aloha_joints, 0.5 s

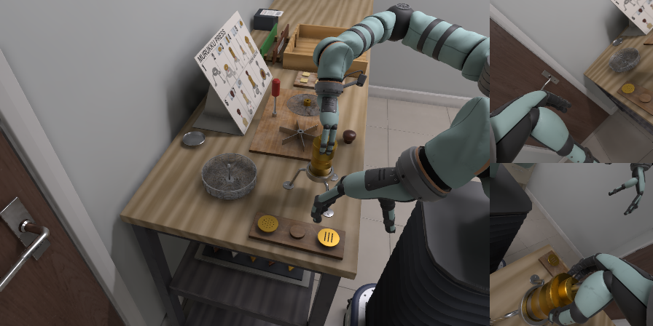R joints 86 63 -70 109 -84 68 124, 439 -83 181, 0 0 -100, -9 100 0, 56, tips 13 4 104, 19 72 105, 3 73 105. L joints 102 103 -61 139 120 -94 92, 381 259 320, 0 0 -100, -100 0 0, 81, tips 13 10 103, 18 -89 104, 3 -90 105. Torso joints 233. Base. Camera 440 589 709, 22 -70 -68, -96 -28 -2
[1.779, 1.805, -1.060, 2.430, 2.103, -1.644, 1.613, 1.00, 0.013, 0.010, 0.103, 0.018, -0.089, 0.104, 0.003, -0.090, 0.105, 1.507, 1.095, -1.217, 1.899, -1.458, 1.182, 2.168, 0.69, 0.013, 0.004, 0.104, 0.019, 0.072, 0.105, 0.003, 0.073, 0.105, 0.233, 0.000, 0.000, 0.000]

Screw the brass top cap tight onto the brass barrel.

[1.779, 1.807, -1.059, 2.432, 2.103, -1.644, 1.613, 1.00, 0.013, 0.010, 0.103, 0.018, -0.089, 0.104, 0.003, -0.090, 0.105, 1.632, 0.882, -1.333, 1.562, -1.371, 1.751, 1.093, 0.88, 0.013, -0.003, 0.104, 0.018, 0.081, 0.105, 0.003, 0.081, 0.105, 0.233, 0.000, 0.000, 0.000]
